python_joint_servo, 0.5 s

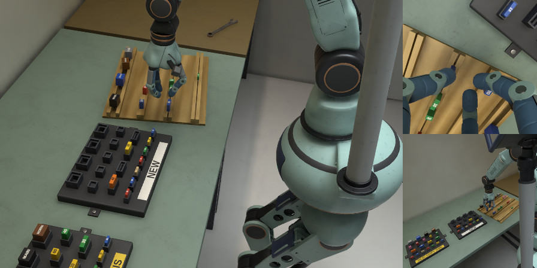R joints -2 13 118 1 41 -4, 402 19 109, 1 1 -100, 99 11 1, 19, tips 0 -26 146, 11 6 146, -12 7 147. Torso joints 273. Base. Camera 150 1034 864, 10 -75 -65, -98 -19 7
arm.servo_j([-0.041, 0.225, 2.055, 0.009, 0.710, -0.073])
arm.gripper.move(0.019)
arm.move_thumb(0.000, -0.026, 0.146)
arm.move_index(0.011, 0.006, 0.146)
arm.move_middle(-0.012, 0.007, 0.147)
torso.move(0.273)
base.move(0.000, 0.000, 0.000)

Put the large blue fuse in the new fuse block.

arm.servo_j([0.050, 0.295, 2.094, 0.024, 0.609, -0.190])
arm.gripper.move(0.020)
arm.move_thumb(0.000, -0.027, 0.146)
arm.move_index(0.012, 0.007, 0.146)
arm.move_middle(-0.011, 0.007, 0.147)
